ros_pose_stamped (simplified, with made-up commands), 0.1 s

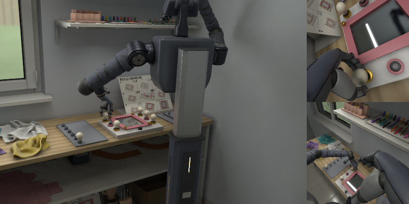R 288 -28 1459, -33 38 -87, 76 65 0, 96, tips 15 -12 123, 21 106 124, 4 106 125, -13 107 122, -28 104 102. L 498 314 836, -11 22 -97, -44 86 24, 42, tips 15 -18 124, 24 -75 125, 7 -75 125, -10 -41 63, -22 -40 56. Base. Camera -1414 618 1503, 91 -30 -28, -30 -95 5
right_pose: {position: {x: 0.2877, y: -0.0280, z: 1.4589}, orientation: {x: -0.403, y: -0.878, z: -0.107, w: 0.234}}
right_gripper: {position: 0.0960}
right_thumb: {thumb_x: 0.0150, thumb_y: -0.0121, thumb_z: 0.1231}
right_index: {index_x: 0.0211, index_y: 0.1057, index_z: 0.1242}
right_middle: {middle_x: 0.0040, middle_y: 0.1063, middle_z: 0.1253}
right_ring: {ring_x: -0.0125, ring_y: 0.1067, ring_z: 0.1216}
right_little: {little_x: -0.0282, little_y: 0.1044, little_z: 0.1022}
left_pose: {position: {x: 0.4975, y: 0.3144, z: 0.8360}, orientation: {x: 0.234, y: -0.965, z: -0.119, w: 0.028}}
left_gripper: {position: 0.0418}
left_thumb: {thumb_x: 0.0149, thumb_y: -0.0183, thumb_z: 0.1244}
left_index: {index_x: 0.0241, index_y: -0.0750, index_z: 0.1253}
left_middle: {middle_x: 0.0065, middle_y: -0.0751, middle_z: 0.1251}
left_ring: {ring_x: -0.0099, ring_y: -0.0409, ring_z: 0.0627}
left_little: {little_x: -0.0220, little_y: -0.0399, little_z: 0.0559}
base: {forward: 0.0000, left: 0.0000, turn_left: 0.000}

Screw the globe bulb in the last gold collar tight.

right_pose: {position: {x: 0.2876, y: -0.0285, z: 1.4588}, orientation: {x: -0.403, y: -0.878, z: -0.107, w: 0.234}}
right_thumb: {thumb_x: 0.0149, thumb_y: -0.0120, thumb_z: 0.1231}
left_pose: {position: {x: 0.4970, y: 0.3140, z: 0.8359}, orientation: {x: 0.451, y: -0.884, z: -0.109, w: 0.052}}
left_gripper: {position: 0.0419}
left_thumb: {thumb_x: 0.0143, thumb_y: -0.0186, thumb_z: 0.1245}
left_index: {index_x: 0.0241, index_y: -0.0746, index_z: 0.1253}
left_ring: {ring_x: -0.0099, ring_y: -0.0412, ring_z: 0.0642}
left_little: {little_x: -0.0215, little_y: -0.0398, little_z: 0.0576}
